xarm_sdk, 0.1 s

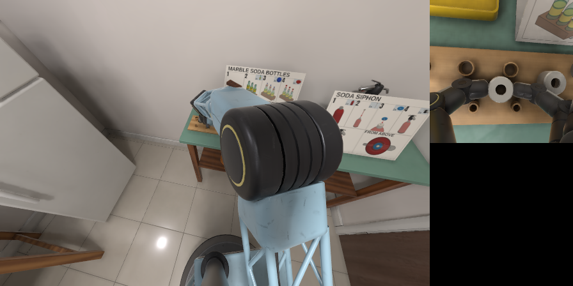R 13 862 21, 21 38 -90, 94 -32 9, 29, tips 0 -28 157, 30 112 167, 0 24 159, -30 115 164. Base. Head 83 55. Camera -52 275 674, 7 56 -82, 99 -12 0
arm.set_servo_cartesian([12.6, 861.7, 21.4, 174.5, -25.1, 73.8])
arm.set_gripper_position(161)
arm.move_thumb(0.0, -28.3, 157.4)
arm.move_index(30.3, 112.3, 166.6)
arm.move_middle(0.0, 23.9, 158.8)
arm.move_ring(-30.3, 115.4, 164.4)
base.move(0.0, 0.0, 0.0)
head.move(83.4, 55.5)

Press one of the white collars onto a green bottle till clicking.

arm.set_servo_cartesian([12.2, 861.8, 20.6, 174.7, -25.1, 73.7])
arm.set_gripper_position(80)
arm.move_thumb(0.0, -10.2, 149.1)
arm.move_index(30.3, 104.2, 171.6)
arm.move_middle(0.0, -4.2, 143.9)
arm.move_ring(-30.3, 107.3, 169.4)
head.move(83.2, 55.5)
